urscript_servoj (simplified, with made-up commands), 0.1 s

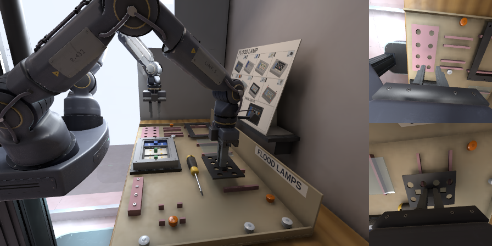R joints 0 53 7 76 -31 56 23, 574 -169 74, 0 0 -100, 0 -100 0, 13. L joints 14 19 11 122 -35 43 -67, 367 252 119, 0 0 -100, 100 0 0, 26. Torso joints 529. Base. Camera 369 -672 365, 15 94 -30, 99 -15 2
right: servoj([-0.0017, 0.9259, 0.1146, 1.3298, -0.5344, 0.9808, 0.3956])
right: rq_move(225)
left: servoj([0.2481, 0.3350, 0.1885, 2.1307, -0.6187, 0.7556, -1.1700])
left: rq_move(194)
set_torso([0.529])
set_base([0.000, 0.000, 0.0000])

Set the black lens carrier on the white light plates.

right: servoj([-0.0639, 0.8547, 0.1250, 1.5146, -0.5470, 0.9181, 0.5213])
right: rq_move(234)
left: servoj([0.2481, 0.3368, 0.1878, 2.1307, -0.6202, 0.7537, -1.1689])
set_base([0.000, 0.000, -0.0001])
